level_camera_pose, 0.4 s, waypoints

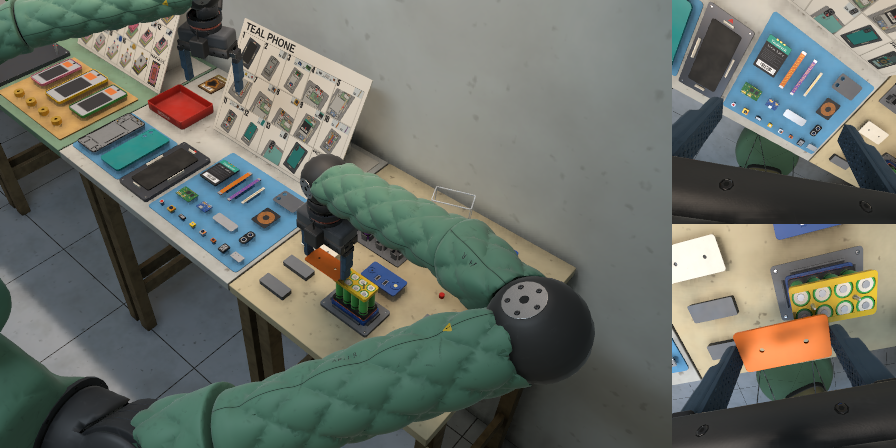R -18 954 849, 0 100 1, 75 1 -66, 83. L -261 787 1217, 0 100 0, 93 0 -37, 110. Camera 1882, 0 71 70, 100 0 0
R496739462500600501575501434083 L435697554500600500593500463110

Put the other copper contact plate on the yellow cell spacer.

R509739457500600500574500432077
